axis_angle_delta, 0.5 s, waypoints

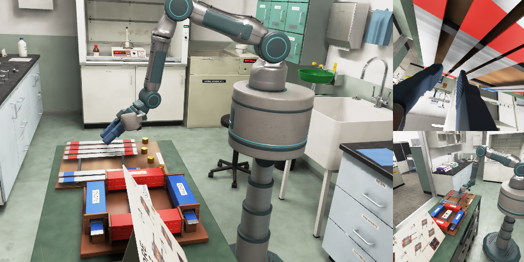R 662 215 941, 61 42 -67, -56 83 0, 34. Base. Camera 172 1477 1492, 9 -93 -35, -99 -12 6

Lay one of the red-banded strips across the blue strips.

position: 1.6 -5.2 -1.2; rotation: -0.01 0.01 -1.00 13.5
